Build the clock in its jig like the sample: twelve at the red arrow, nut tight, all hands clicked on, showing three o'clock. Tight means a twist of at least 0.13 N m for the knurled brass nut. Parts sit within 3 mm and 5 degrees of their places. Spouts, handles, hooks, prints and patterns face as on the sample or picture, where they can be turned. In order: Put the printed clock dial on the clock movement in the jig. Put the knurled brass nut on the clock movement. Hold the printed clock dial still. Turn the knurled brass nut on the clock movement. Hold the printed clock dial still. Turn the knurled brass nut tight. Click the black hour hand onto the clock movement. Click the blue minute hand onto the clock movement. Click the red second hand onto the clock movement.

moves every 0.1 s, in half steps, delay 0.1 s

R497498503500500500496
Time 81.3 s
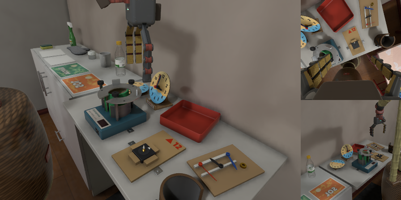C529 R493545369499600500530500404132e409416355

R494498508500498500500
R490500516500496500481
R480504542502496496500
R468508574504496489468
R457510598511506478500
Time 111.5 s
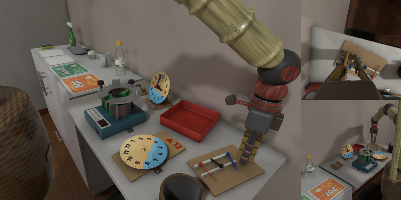C529 R572602353501600500444500417015e481481351

R410470510498422501500
R414476509498406501500
R421484508500398503500
R424488509500396503500
R424488509498396501500
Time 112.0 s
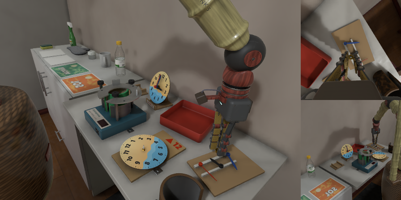C529 R551596355500600500516500401015e470462353

R422486510498394501500
R421484511498394501500
R422486510498396501500
R423488507498396501500
R423488507500396503500
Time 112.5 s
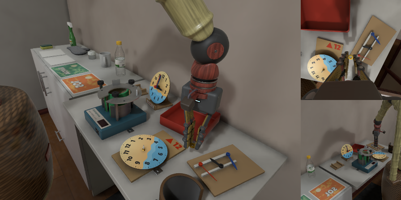C529 R531594358500600499588499453015e459450354

R422490510500396503500
R422490510500396500500
R420492510500396500500
R418492508498398501500
R414494509498412501500
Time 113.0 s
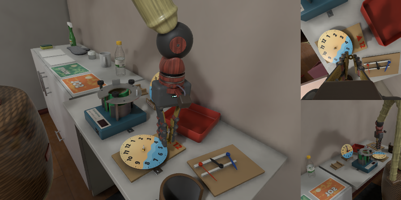C529 R512592360500600500591500542015e447441355

R417496509498430501500
R433502507501458502500
R457506505501480502500
R478508502
hold
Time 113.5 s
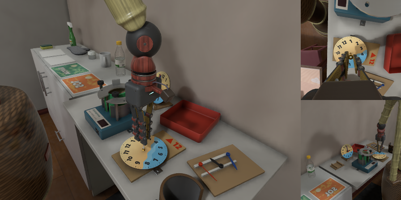C529 R496592361500600500565500576015e439436356

hold
R498498501
R497498503
hold
hold
hold
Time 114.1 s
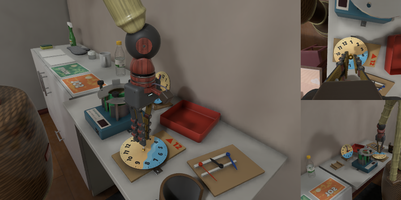C529 R495593361500600500565500576015e439436356

R502508499e502514496
R503518495499500498500
R502526496
R502520499
R498520501
R498514501
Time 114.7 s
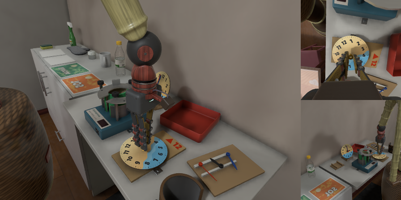C529 R496598360500600499565500576015e441440356

R498508501
R496506501
R496506501
R496508501
hold
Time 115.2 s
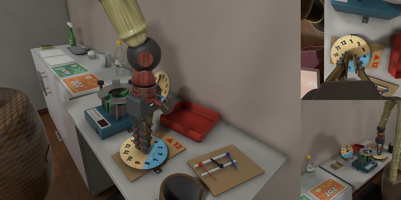C529 R497600360501600499565500576015e443441356

hold
R498504501
R500500503
R498500501
R496500501
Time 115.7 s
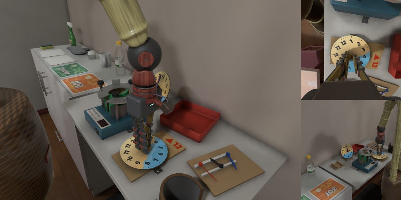C529 R497600360500600499565500576015e443441356

R492500499
R490500500
R493500504
R499496506
R500496503
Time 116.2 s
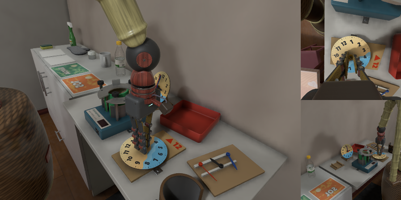C529 R496600360500600499565500576015e442441356

R500498500
R499500496
R499498496
hold
R497498503
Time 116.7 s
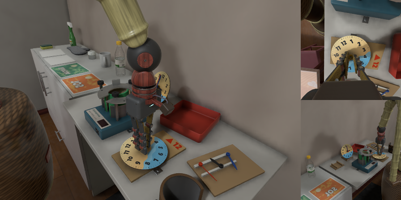C529 R497600360500600500565500576015e443441356

R498504504
R497506503
R498504501
hold
hold
R497502503500542500500
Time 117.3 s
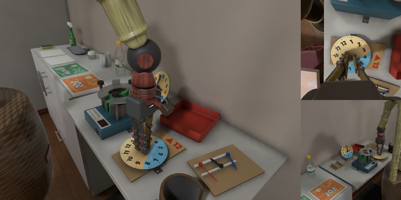C529 R496601360500600499565500576015e443442356

R497502503502586499500
R497502503502610499500
R497502503502610499500
R497502503502610499500
R497502503502612499500
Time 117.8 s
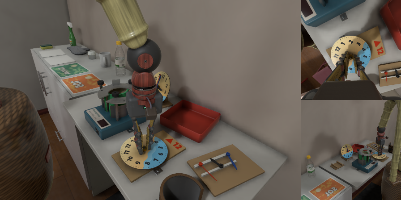C529 R497601360500600499598500520015e443442356

R497502503502612499500
R497502503502612499500
R497502503502612499500
R497502503502612499500
R497502503502612499500
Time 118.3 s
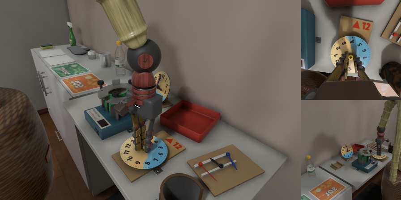C529 R496601360500600499572499431015e443442356

R497502503502612499500
R497502503502612499500
R497500503502612499500
R497500503502612499500
R498500504502612499500
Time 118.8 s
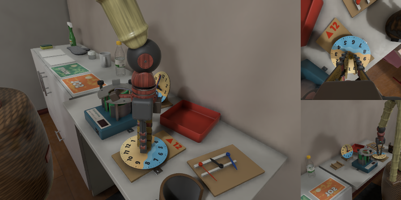C529 R496601360500600499484499401015e443442356

R500500503502612499500
R500500503502610499500
R500500503502610499500
R500500503500612497500
R500500503500612497500
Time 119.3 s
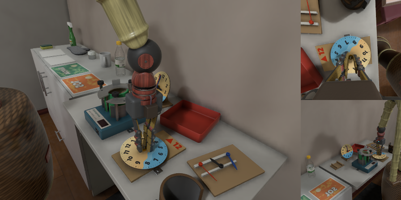C529 R496601360499600499410499457015e443442356

R500500503500612497500
R498500501500612497500
R498500501500612497500
R498500501500612497500
R498500501500600497515
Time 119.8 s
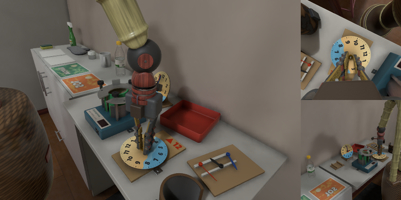C529 R496601360500600499414500550015e443442356

R498498501500546497500
R498498501500480500500
R498498501500426500500
R498498501499396498500
R498496501499384498500
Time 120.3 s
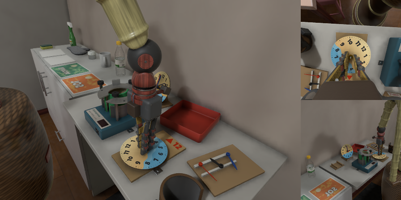C529 R496601360499600500424500565017e443442356

R497496503499382498500
R498496501500380500500
R498498501498380501500
R498498501498382501500
R498498501500382500500
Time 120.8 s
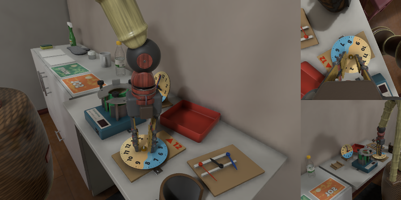C529 R496601360500600500405500468030e443442356

R497498500500380500500
R497498500499380498500
R497498503499382498500
R497498503498382501500
R498498501498380501500
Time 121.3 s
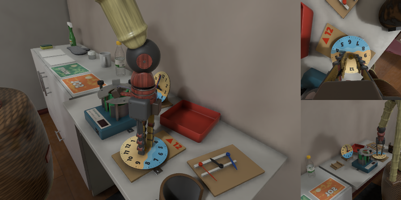C529 R496601360501600500480500402030e443442356

R498498501498380501500
R498498501500382500500
R498498501499382498500
R498498501499380498500
R498496501500380500500
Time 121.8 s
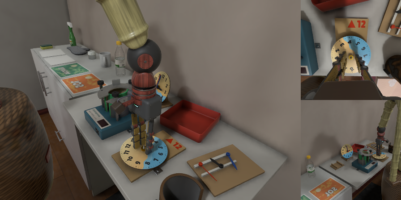C529 R496601360500600500575500433030e443442356

R498496501498382501500
R498498501499382498500
R497498503499380498500
R496498501500380500500
R498498501498380501500
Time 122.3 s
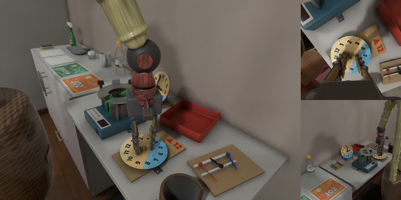C529 R496601360500600500595500532030e443442356

R498498501498386501500
R498498501499404498500
R497498500499430498500
R496502501500462500500
R497504503500486500500
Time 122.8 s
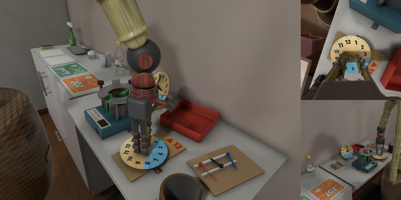C529 R496601360500600499535500594030e443442356

R498504501
R498502501
hold
hold
R498502501500520500500
R498502501500546500500
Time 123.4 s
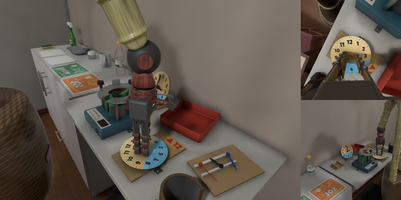C529 R496602360500600499529500596030e443442356

R498502501502574499500
R498502501502594499500
R498502501500606500500
R497502503500608500500
R497502503499608498500
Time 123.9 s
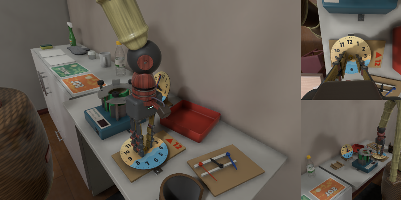C529 R496602360500600500580500560030e444443356

R496502501500608497500
R497502500502608499500
R497502500502608499500
R498502501500608500500
R497502503500604500500
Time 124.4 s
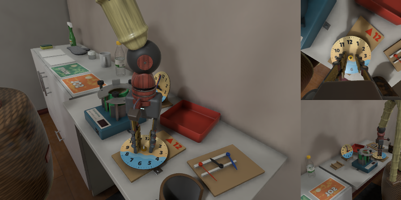C529 R497602360500600500596500472030e443443356

R496502501500588500500
R496502501500564500500
R496502501500536500500
R496502501500516500490
R496498501499504498490
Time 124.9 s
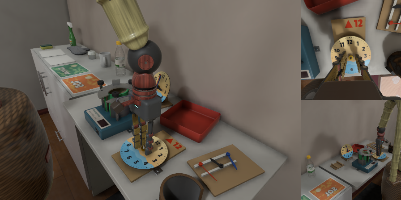C529 R497602360500600500559500419030e443443356

R496496501499502498490
hold
R497496503500500500483
R498496501
hold
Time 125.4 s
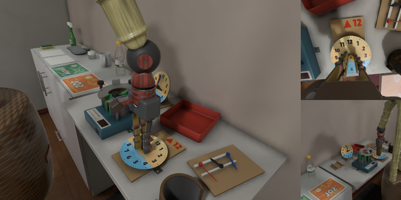C529 R496602360500600499558499418020e443442356

hold
hold
R497498503500500500493
hold
hold
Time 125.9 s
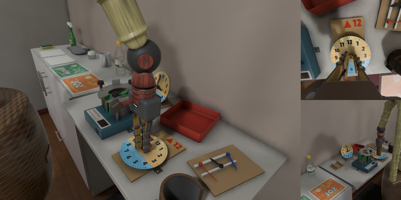C529 R497601360500600499558499418015e443442356

R497498503500508500504
R497498503500546500500
R497498503502586499500
R497498503502610499500
R497498503502614499500
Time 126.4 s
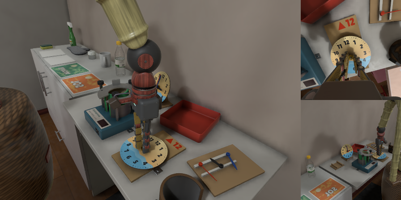C529 R497601360500600499532499405015e443442356

R497498503503616500500
R497498503503616500500
R497498503502616499500
R497498503502616499500
R498498504502616499500
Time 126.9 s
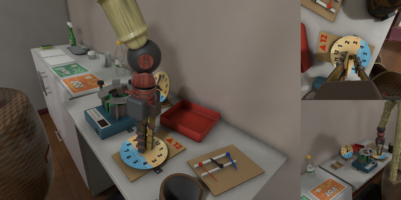C529 R496601360500600499437499422015e443442356

R500498503502616499500
R500498503502616499500
R500498503502616499500
R500498503500616497500
R500498503500616497510
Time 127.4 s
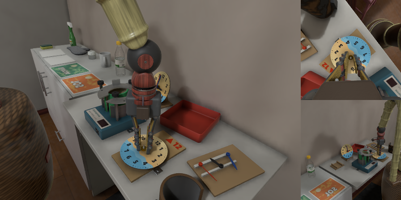C529 R496601360499600499401499511015e443443356

R500498503500616497508
R501498502502600499500
R498498501502524499500
R497496500500440500500
R496496501499390498500
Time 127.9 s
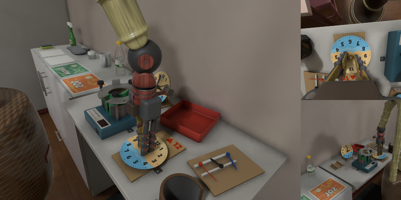C529 R497601360500600500437500578023e443443356

R498496501499380498500
R497498503500380500500
R498498501498382501500
R498498501498382501500
R498498501500380500500
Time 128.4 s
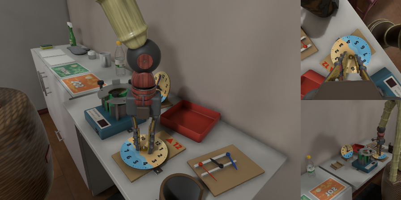C529 R496601360500600500401500489023e443442356

R498496501500380500500
R497498500499380498500
R497498503499382498500
R496498501498382501500
R498496501498382501500
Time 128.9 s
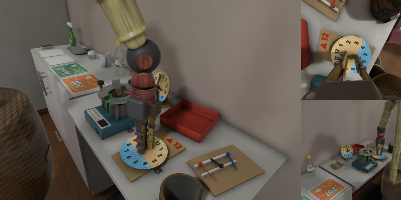C529 R496601360501600500460500408023e442442356

R498498501500380500500
R498498501500380500500
R497498500499380498500
R498498501499382498500
R497498503497382500500
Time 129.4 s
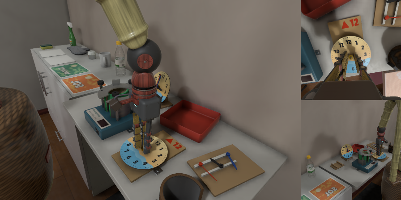C529 R497601360500600500559500419023e443442356

R498498501498380501500
R498498501498380501500
R498500501500382500500
R497498503499382498500
R496498501499380498500
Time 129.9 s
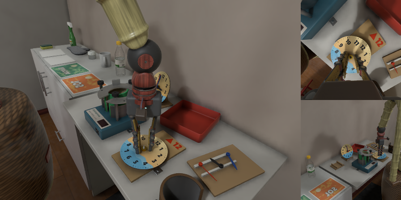C529 R497601360500600500599500511023e443442356

R498498501500380500488
R498498501498380501500
R498498501498388501500
R497498503500428500500
hold
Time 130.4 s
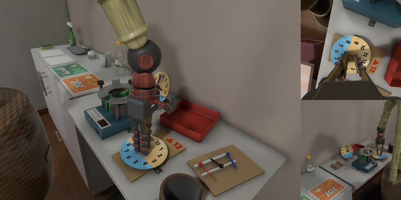C529 R496601360500600499542501591018e443442356

R498496501499496498493
hold
R498498501500500500500
R498498501502500499504
hold
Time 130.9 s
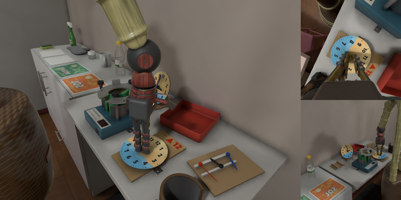C529 R496601360500600499530501595015e443442356

hold
R498498501500502500515
R498498501500504500500
R497500500
R496502501
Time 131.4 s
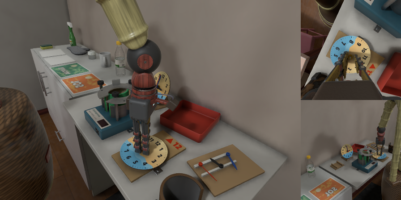C529 R497601360500600500531500595025e443442356

R496502501500498500500
R497500503500496500500
R498500501500494500500
R498500501500494500500
hold
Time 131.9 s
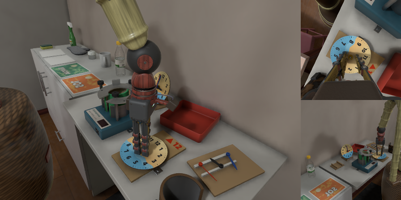C529 R496602360500600500529500596030e443443356

R496500501500498500490
R496498501500498500490
R496496501500500500490
hold
R498496501
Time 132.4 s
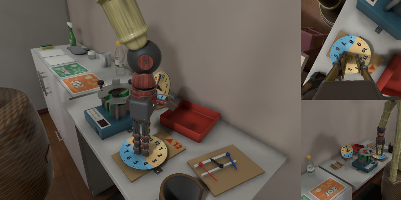C529 R496602360500600500527500596030e443442356

R498496501499500498496
hold
hold
hold
hold
